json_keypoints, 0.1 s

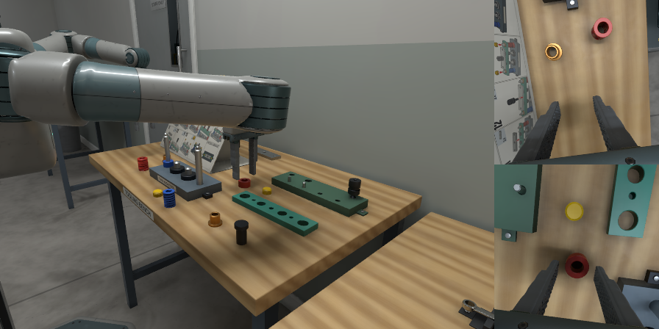R 621 -143 45, 0 0 -100, -100 -6 0, 56. L 472 329 134, 0 0 -100, -100 -6 0, 52. Base. Camera 81 -902 399, 55 76 -33, 81 -59 0
{"right": {"points": [621.3, -142.3, 164.6, 659.3, -140.4, 44.6, 583.7, -144.8, 44.5]}, "left": {"points": [472.4, 328.5, 253.5, 436.6, 326.8, 133.5, 508.2, 331.1, 133.5]}, "base": [0.0, 0.0, 0.000]}

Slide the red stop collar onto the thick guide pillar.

{"right": {"points": [620.2, -142.6, 142.7, 658.3, -140.8, 22.8, 582.7, -145.1, 22.6]}, "left": {"points": [472.6, 328.3, 253.5, 436.7, 326.6, 133.5, 508.3, 330.9, 133.5]}, "base": [0.2, 0.0, 0.000]}
